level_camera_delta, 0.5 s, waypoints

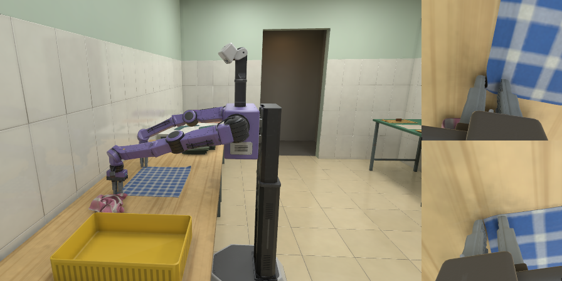R -455 601 1742, -4 100 1, 99 4 -9, 18. L -492 601 1316, -5 100 0, 99 5 -9, 18. Base. Camera 616, 0 24 97, 100 1 0

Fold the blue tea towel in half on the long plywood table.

R505502499500500500490 L505502499500500500492 B500500499
